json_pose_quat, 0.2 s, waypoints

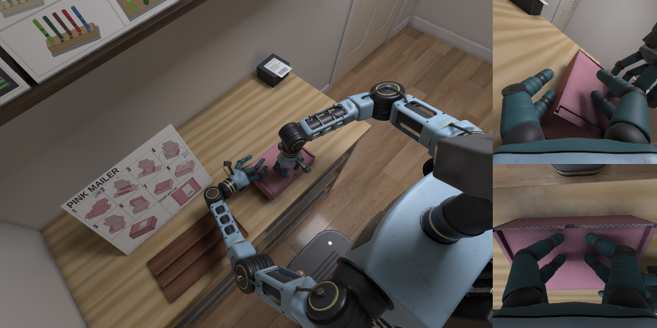R 438 -43 883, 0 0 -100, 3 100 0, 29, tips 19 -23 131, 19 23 131, -19 23 131, -19 -23 131. L 541 23 873, 6 -98 -17, -81 -14 57, 60, tips 18 38 131, 19 -38 131, -19 -39 131, -19 34 131. Base. Camera 177 306 1774, 38 -25 -89, -67 -74 -8
{"right": {"position": [0.438, -0.043, 0.883], "rotation": [0.002, 0.015, 1.000, 0.000], "gripper": 0.029, "thumb": [0.019, -0.023, 0.131], "index": [0.019, 0.023, 0.131], "middle": [-0.019, 0.023, 0.131], "ring": [-0.019, -0.023, 0.131]}, "left": {"position": [0.541, 0.023, 0.873], "rotation": [0.564, 0.687, -0.333, 0.314], "gripper": 0.060, "thumb": [0.018, 0.038, 0.131], "index": [0.019, -0.038, 0.131], "middle": [-0.019, -0.039, 0.131], "ring": [-0.019, 0.034, 0.131]}, "base": [0.000, 0.000, 0.000]}

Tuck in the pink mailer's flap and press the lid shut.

{"right": {"position": [0.437, -0.043, 0.879], "rotation": [-0.002, 0.014, 1.000, 0.001], "gripper": 0.030, "middle": [-0.019, 0.022, 0.132]}, "left": {"position": [0.541, 0.023, 0.871], "rotation": [0.562, 0.688, -0.333, 0.315], "middle": [-0.019, -0.037, 0.131], "ring": [-0.019, 0.030, 0.131]}}
